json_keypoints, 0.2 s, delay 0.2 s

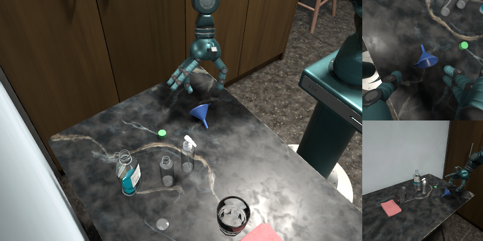R 476 -219 99, 30 42 -86, 90 -41 11, 80, tips 0 -50 144, 35 103 129, 12 48 146, -12 49 147, -35 102 129. Camera 960 374 862, -35 -53 -77, -82 57 -2
{"arm": {"points": [440.3, -270.4, 201.4, 430.5, -198.8, 93.4, 521.1, -240.2, 104.1], "thumb": [0.0, -50.2, 144.5], "index": [34.5, 102.7, 129.0], "middle": [11.5, 47.9, 146.3], "ring": [-11.5, 48.5, 146.7], "little": [-34.5, 102.5, 129.1]}}

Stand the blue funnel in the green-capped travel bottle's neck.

{"arm": {"points": [462.0, -277.1, 176.8, 445.0, -214.1, 64.2, 542.0, -228.8, 86.2], "thumb": [0.0, -50.0, 144.6], "index": [34.5, 102.6, 129.1], "middle": [11.5, 47.5, 146.4], "ring": [-11.5, 48.6, 146.7], "little": [-34.5, 103.0, 129.5]}}
